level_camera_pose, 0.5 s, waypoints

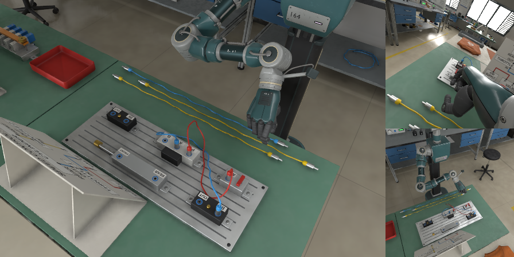R 235 678 567, 17 96 -22, -47 -11 -87, 15, tips 18 26 107, 17 68 107, 7 43 74, -10 40 66, -21 39 60. Base. Camera 782, 2 75 66, 100 -3 0
R559670392517596478453489413015t500500500i500500500m500500500r500500500l500500500 B500500500

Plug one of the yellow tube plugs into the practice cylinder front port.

R563686398540587472443500418015t500500499i500501500m500500499
